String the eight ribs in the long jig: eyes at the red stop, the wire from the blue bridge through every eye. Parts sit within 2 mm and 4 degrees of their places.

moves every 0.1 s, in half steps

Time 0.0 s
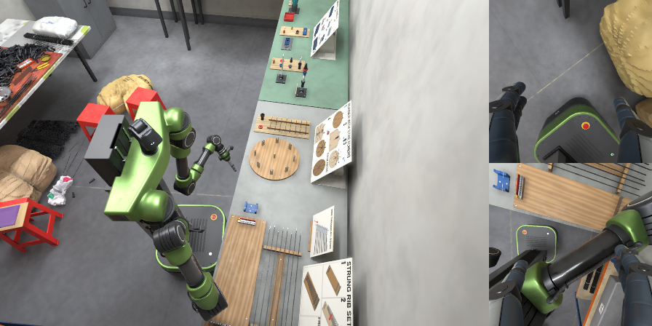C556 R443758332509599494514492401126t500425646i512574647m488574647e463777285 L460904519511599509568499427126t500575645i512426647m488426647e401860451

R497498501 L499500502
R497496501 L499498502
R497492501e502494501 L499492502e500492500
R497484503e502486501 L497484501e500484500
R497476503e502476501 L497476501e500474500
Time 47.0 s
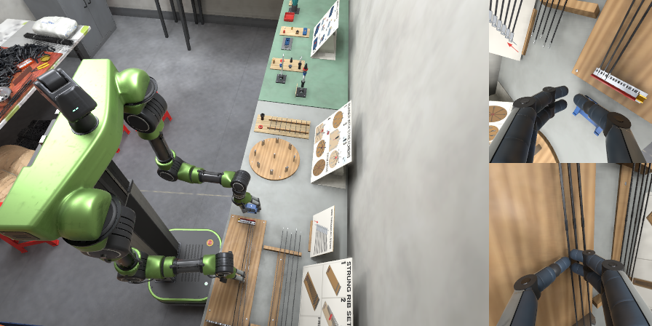C556 R487835315549587491586450485000t500491645i512508646m488508646e388770314 L506821394554584491416552482008t500513645i512488646m488488646e407771425

hold
Rt500502499i500498499m500498499
Rt500501500i500499500m500499500
Rt500498500i500502500m500502500
Rt500497500i500503500m500503500
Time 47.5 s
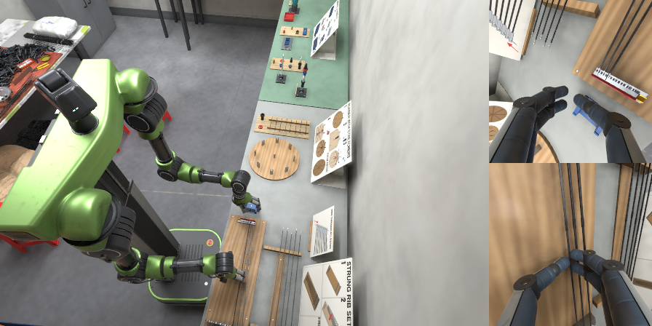C556 R487835315549587491586450485002t500490645i512509647m488509647e388770314 L506821394554584491416552482008t500513645i512488646m488488646e407771425

Rt500497500i500503500m500503500
hold
Ri500502500m500502500
Ri500502500
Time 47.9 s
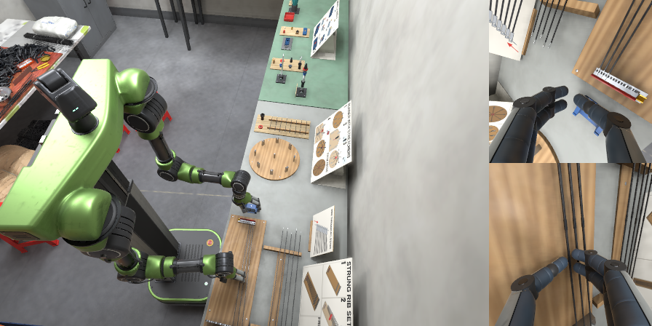C556 R487835315549587491586450485006t500487645i512511646m488511646e388770314 L506821394554584491416552482008t500513645i512488646m488488646e407771425

Ri500502500
R497498501
R496494501
R496490501i500502501
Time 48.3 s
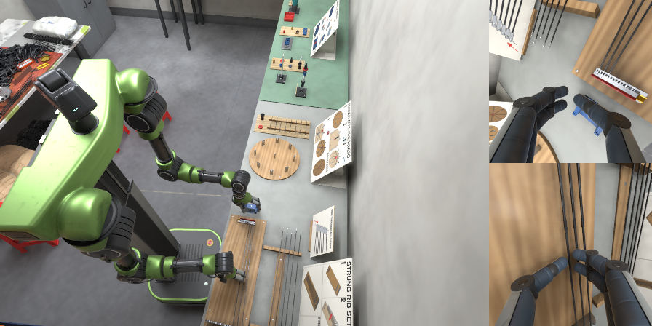C556 R486834315549587491586450485007t500487645i512512646m488512646e388770314 L506821394554584491416552482008t500513645i512488646m488488646e407771425

R494480500i500501500
R493466502
R509460499t500499500
R540466494
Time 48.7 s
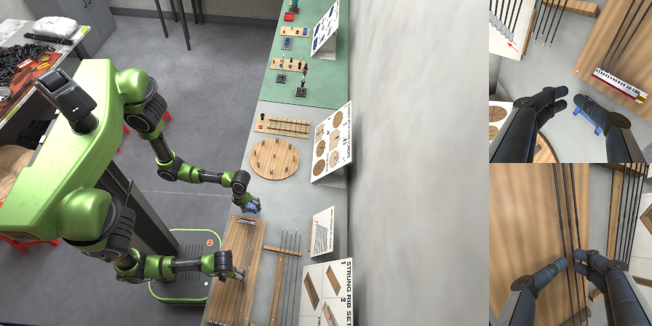C556 R487829315549587492586450485008t500487645i512513646m488512646e388769314 L506821394554584491416552482008t500513645i512488646m488488646e407771425

R576480486500502500500
R605492481500504500500
R620498477
R625500477500504500500
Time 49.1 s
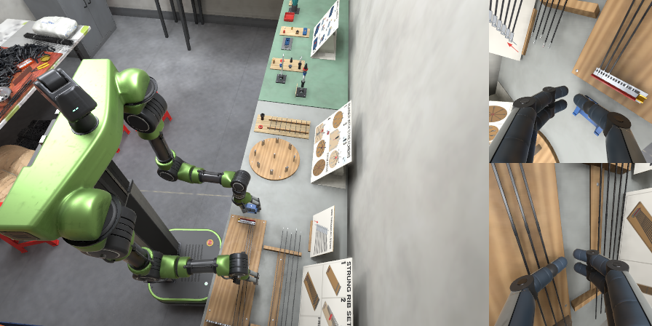C556 R503828312549587491585450484009t500486645i512513646m488512646e402771314 L506821394554584491416552482008t500513645i512488646m488488646e407771425

R614502477500504500500
R598506481
R574510486499504497500
R547514492
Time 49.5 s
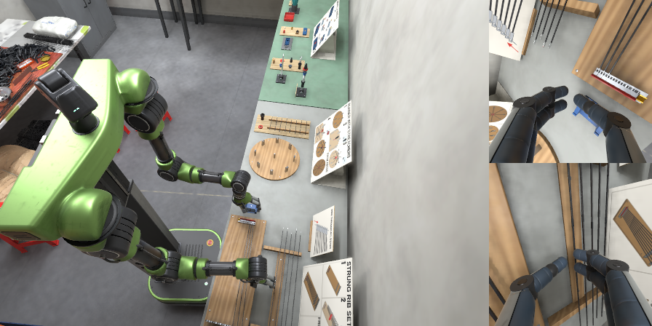C556 R520829309549587490585450482009t500486645i512513646m488512646e420770314 L506821394554584491416552482008t500513645i512488646m488488646e407771425

R525512495
R509508499500500500500
hold
hold
hold
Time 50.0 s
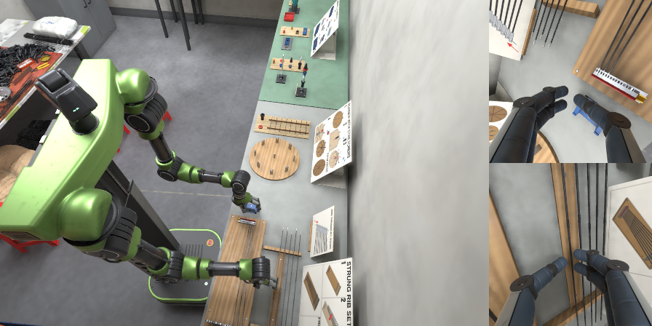C556 R522831308549587489585450482009t500486645i512513646m488512646e423770314 L506821394554584491416552482008t500513645i512488646m488488646e407771425

R508512502
R517526505
R522534505
R518532502
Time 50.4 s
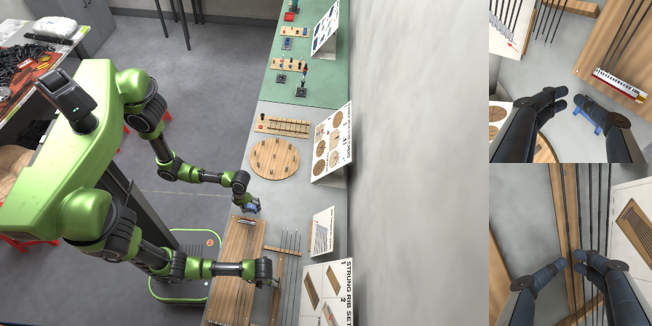C556 R524835309548587489585450482009t500486645i512513646m488512646e426769314 L506821394554584491416552482008t500513645i512488646m488488646e407771425

R511522499
R504510499
hold
hold
Rt500504500i500497500m500496500
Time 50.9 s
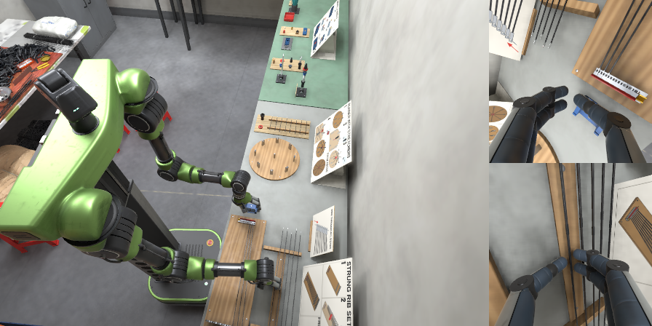C556 R526837309549587489585450482009t500486645i512513646m488512646e428769314 L506821394554584491416552482008t500513645i512488646m488488646e407771425

Rt500505500i500496500m500495500
Rt500505500
Rt500505500i500496500m500495500
Rt500499500i500496501m500500499
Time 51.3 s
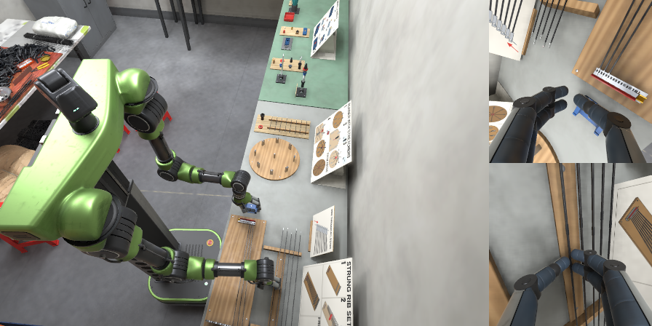C556 R526837309549587489585450482001t500491646i512509646m488509647e428769314 L506821394554584491416552482008t500513645i512488646m488488646e407771425

Rt500501499i500501500m500498499
Rt500505498i500498499m500496498
Rt500506498
hold
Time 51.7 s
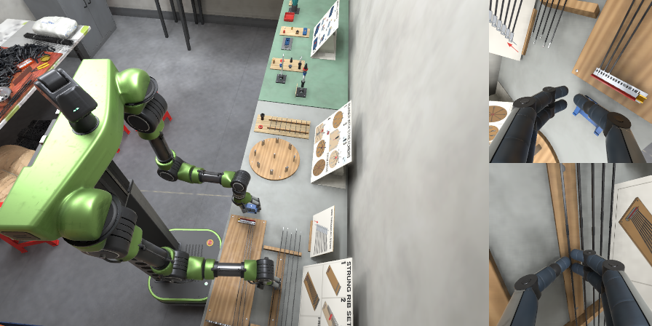C556 R526837309549587489585450482000t500492645i512509646m488508646e428769314 L506821394554584491416552482008t500513645i512488646m488488646e407771425

hold
R498484499
R496468501i500497499
R480450504
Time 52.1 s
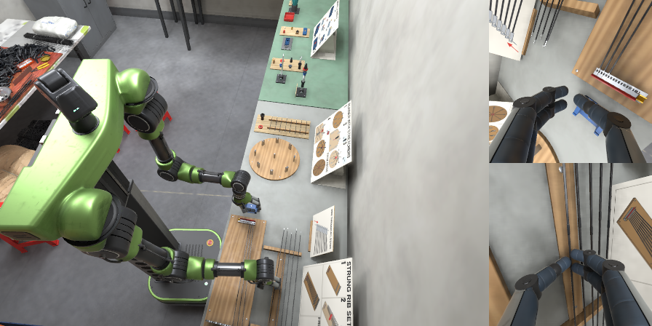C556 R526835309549587489585450482000t500492645i512509647m488508647e427769314 L506821394554584491416552482008t500513645i512488646m488488646e407771425

R460444508
R426456514500498500500
R398474518
R376490519
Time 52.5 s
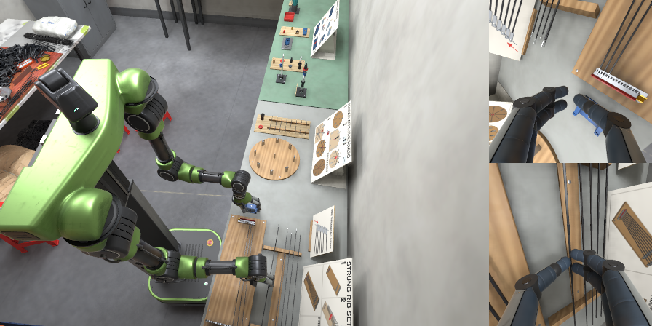C556 R516828311549587490585450482000t500492645i512509647m488508647e417771314 L506821394554584491416552482008t500513645i512488646m488488646e407771425

R367496521
R367498521
R374500521500498500500
R387502519
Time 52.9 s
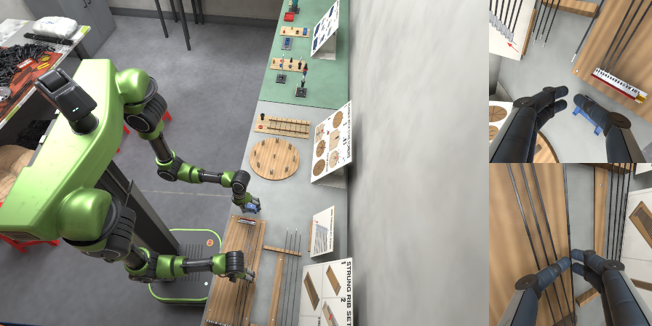C556 R495828314549587490585450483000t500492645i512509647m488508646e396771314 L506821394554584491416552482008t500513645i512488646m488488646e407771425

R407504515
R434510510
R460514506
R480512504
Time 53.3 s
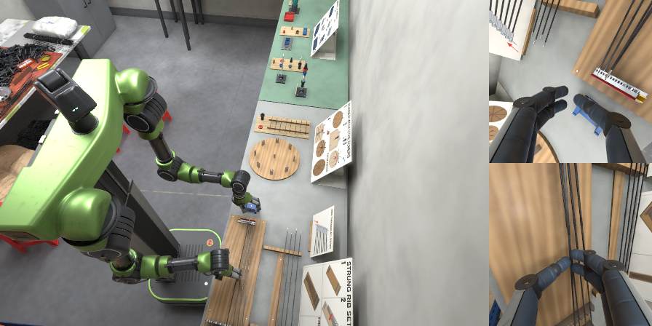C556 R482829316549587490585450483000t500492645i512509647m488508646e384769313 L506821394554584491416552482008t500513645i512488646m488488646e407771425

hold
hold
hold
hold
R501502503498498499500
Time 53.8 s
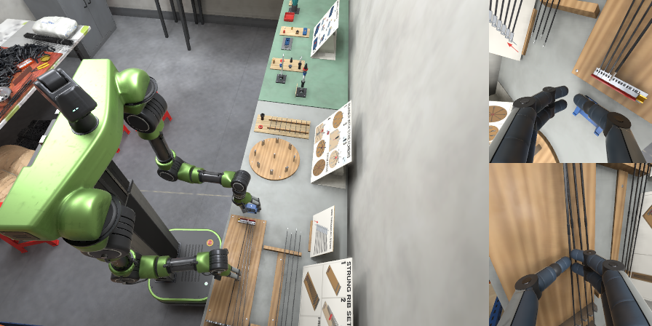C556 R481830317549587490585450483000t500492645i512509647m488508646e383768313 L506821394554584491416552482008t500513645i512488646m488488646e407771425

R505506504497498501500
R507508504496496501500
R507508504
hold
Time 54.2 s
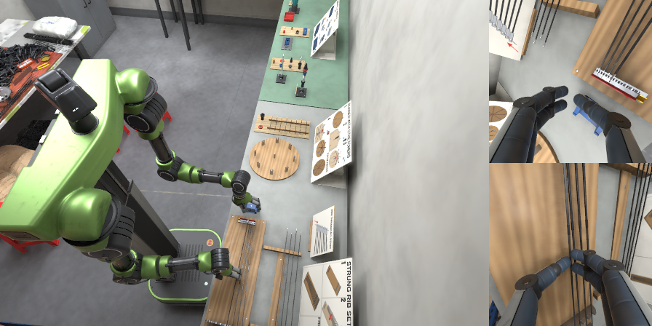C556 R482831317548587489586450486000t500492645i512509647m488508646e385769312 L506821394554584491416552482008t500513645i512488646m488488646e407771425

hold
R499500502498500499500
hold
hold
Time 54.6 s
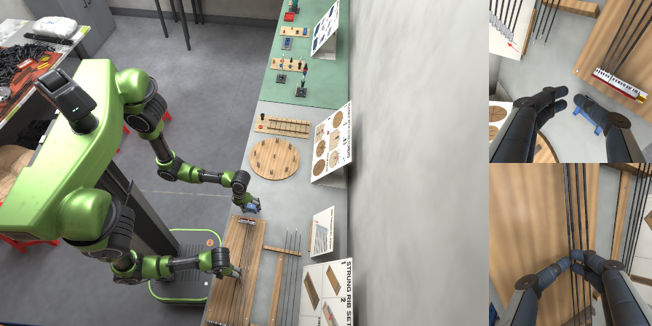C556 R483832318549587489586450486000t500492645i512509647m488508646e385769312 L506821394554584491416552482008t500513645i512488646m488488646e407771425

hold
R498504499
R497510501
R497514501500498500500
R497514501
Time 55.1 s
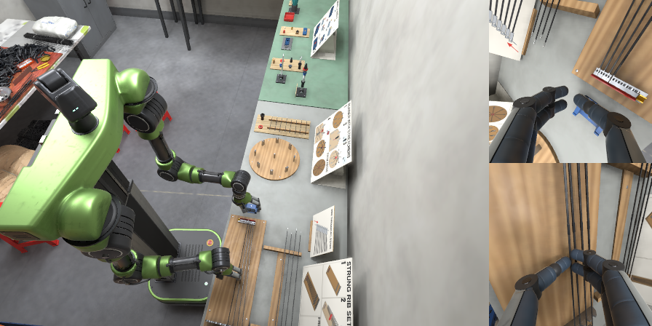C556 R483833318549587489586450486000t500492645i512509647m488508646e385769312 L506821394554584491416552482008t500513645i512488646m488488646e407771425

hold
R500504500
hold
hold
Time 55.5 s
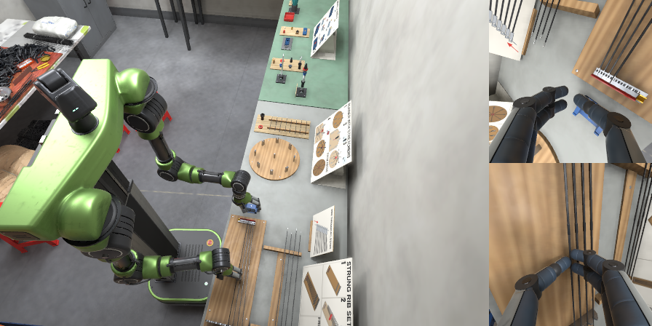C556 R483834318549587489586450487000t500492645i512509647m488508646e385769312 L506821394554584491416552482008t500513645i512488646m488488646e407771425

hold
Rt500503499m500498500
Rt500501500i500499500m500499500
Rt500499500i500501500m500501500
Rt500498500i500502500m500502500
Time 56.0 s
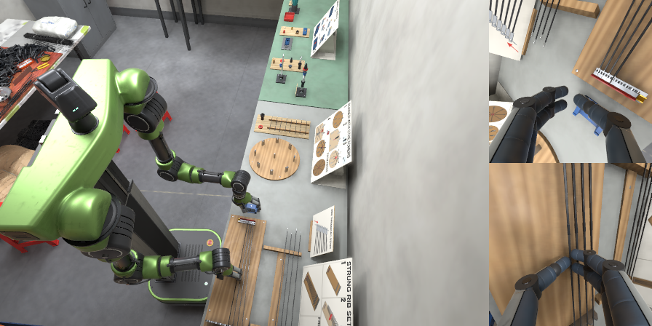C556 R483834318549587489586450487001t500491646i512509647m488508647e386769312 L506821394554584491416552482008t500513645i512488646m488488646e407771425

Rt500497500i500504500m500504500
Rt500497500
Rt500497500i500502500
hold
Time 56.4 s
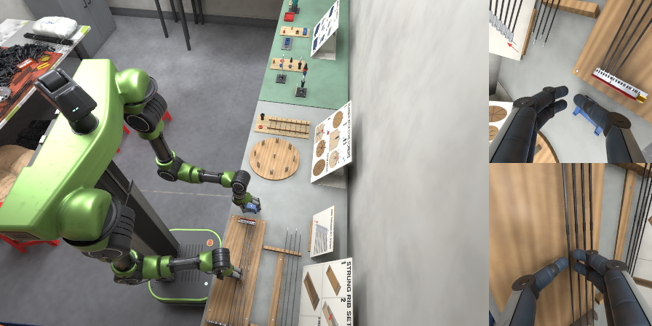C556 R483834318549587489586450487007t500488646i512512646m488512647e385769312 L506821394554584491416552482008t500513645i512488646m488488646e407771425

hold
R497498501
R496496501
R496492501
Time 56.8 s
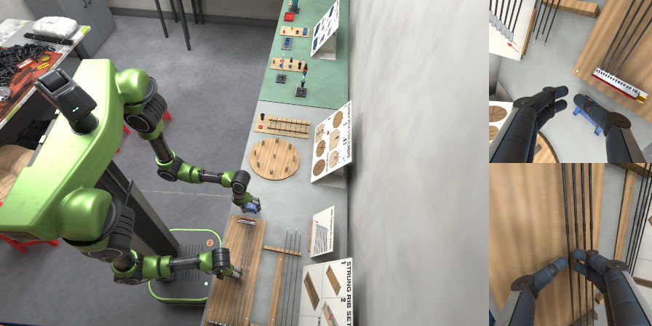C556 R483834318549587489586450487008t500487646i512512647m488512647e385769312 L506821394554584491416552482008t500513645i512488646m488488646e407771425

R494486500
R494472500
R497462501
R524464497
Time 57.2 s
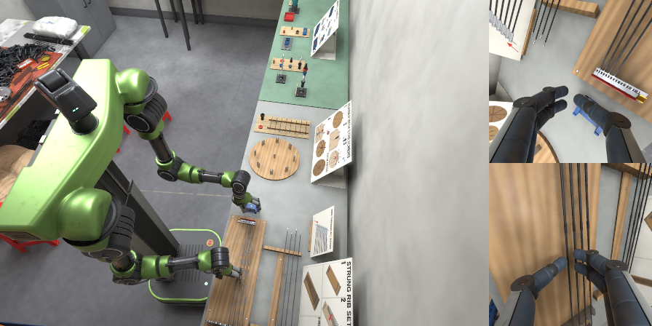C556 R482831318549587489586450487008t500487646i512512647m488512647e384769312 L506821394554584491416552482008t500513645i512488646m488488646e407771425

R556474490
R591486485502502501500
R611496481502504501500
R624500481503504499500
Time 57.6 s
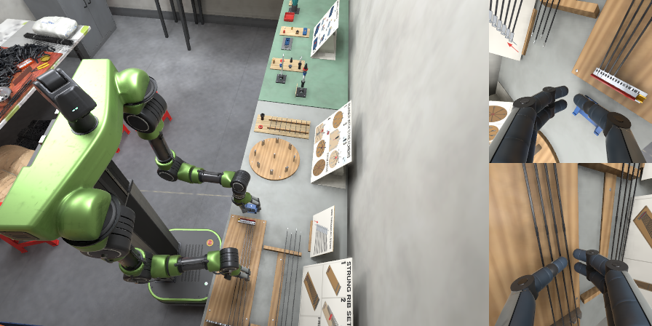C556 R494828316548587489586450486008t500487646i512512647m488512647e396771314 L506821394554584491416552482008t500513645i512488646m488488646e407771425

R626500479503504499500
R624500481
R619500481503502499500
R604504483
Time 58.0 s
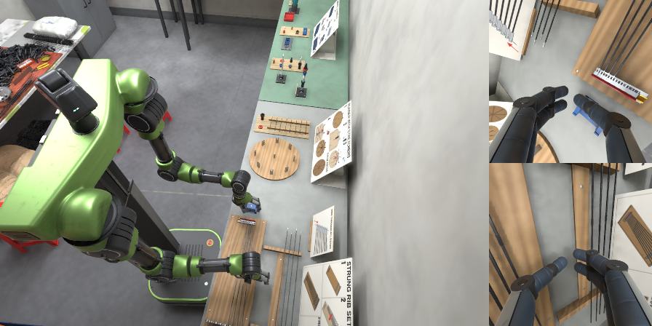C556 R515828312548587490585450484008t500487646i512512647m488512647e416771315 L506821394554584491416552482008t500513645i512488646m488488646e407771425

R586506485501502498500
R557510491
R535512494
R515510499
